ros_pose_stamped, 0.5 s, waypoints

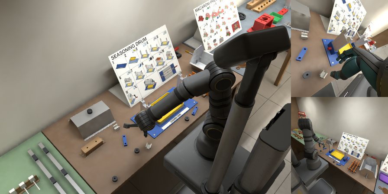R 298 160 121, -2 5 -100, 52 -85 -5, 36, tips 12 15 105, 20 63 106, 5 64 106. Base. Camera -234 685 1116, 50 -48 -72, -70 -71 -1
pose: {position: {x: 0.2985, y: 0.1604, z: 0.1208}, orientation: {x: -0.962, y: -0.272, z: 0.001, w: 0.027}}
gripper: {position: 0.0361}
thumb: {thumb_x: 0.0123, thumb_y: 0.0148, thumb_z: 0.1045}
index: {index_x: 0.0198, index_y: 0.0634, index_z: 0.1055}
middle: {middle_x: 0.0050, middle_y: 0.0637, middle_z: 0.1056}
base: {forward: 0.0000, left: 0.0000, turn_left: 0.000}

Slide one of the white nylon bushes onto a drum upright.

pose: {position: {x: 0.2863, y: 0.1616, z: 0.0130}, orientation: {x: -0.969, y: -0.248, z: 0.001, w: -0.001}}
gripper: {position: 0.0365}
thumb: {thumb_x: 0.0124, thumb_y: 0.0146, thumb_z: 0.1045}
index: {index_x: 0.0195, index_y: 0.0640, index_z: 0.1055}
middle: {middle_x: 0.0050, middle_y: 0.0638, middle_z: 0.1055}
base: {forward: 0.0000, left: -0.0001, turn_left: 0.000}
